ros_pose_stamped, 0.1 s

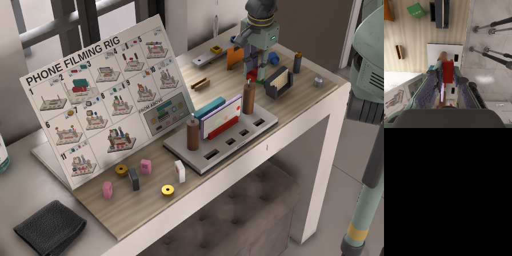R 526 75 184, -1 0 -100, -100 -7 1, 21. Base. Camera -235 953 1039, 56 -48 -68, -65 -76 0
pose: {position: {x: 0.5263, y: 0.0751, z: 0.1845}, orientation: {x: 0.732, y: -0.681, z: 0.000, w: 0.003}}
gripper: {position: 0.0213}
base: {forward: 0.0000, left: 0.0000, turn_left: 0.000}

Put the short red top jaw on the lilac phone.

pose: {position: {x: 0.5333, y: 0.1276, z: 0.1894}, orientation: {x: 0.726, y: -0.688, z: 0.000, w: 0.002}}
gripper: {position: 0.0157}
base: {forward: -0.0001, left: 0.0000, turn_left: 0.000}
